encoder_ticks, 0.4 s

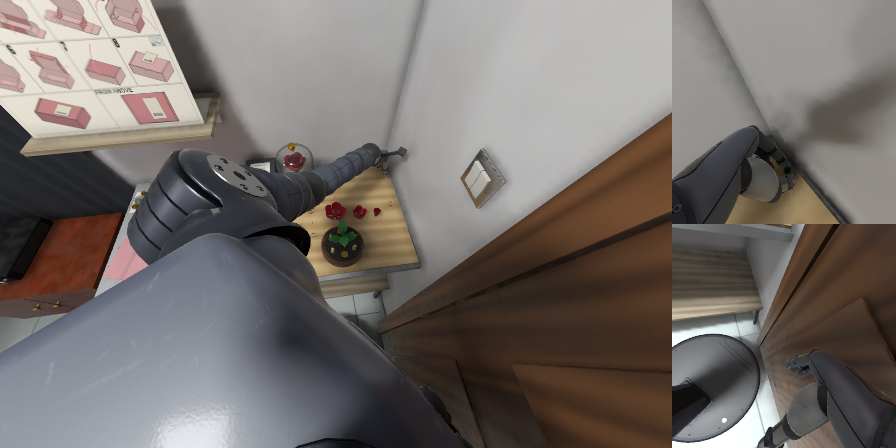R joints -46 6 -9 126 0 -68 3, 153 -164 807, -43 0 -90, 89 15 -43, 96, tips 15 -12 123, 21 106 124, 4 106 125, -13 107 122, -28 104 102. L joints 34 25 -15 42 23 -33 42, 675 428 828, 24 -26 -94, -76 -65 -1, 1, tips 15 -35 124, 16 -57 126, 6 -44 69, -10 -40 61, -21 -39 55. Torso joints 842. Base. Head 51 60. Camera 92 51 1537, 31 38 -87, 77 -63 0
1529,2111,1941,3482,2052,1271,2082,96,15,-12,123,21,106,124,4,106,125,-13,107,122,-28,104,102,2432,2335,1883,2520,2311,1673,2525,1,15,-35,124,16,-57,126,6,-44,69,-10,-40,61,-21,-39,55,842,0,0,2048,2625,2733

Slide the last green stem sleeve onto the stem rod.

1528,2111,1940,3483,2051,1272,2083,96,15,-12,123,21,106,124,4,106,125,-13,107,122,-28,104,102,2386,2369,1887,2636,2343,1614,2511,0,15,-44,122,17,-50,123,6,-44,66,-10,-41,59,-21,-40,54,842,0,0,2048,2624,2733
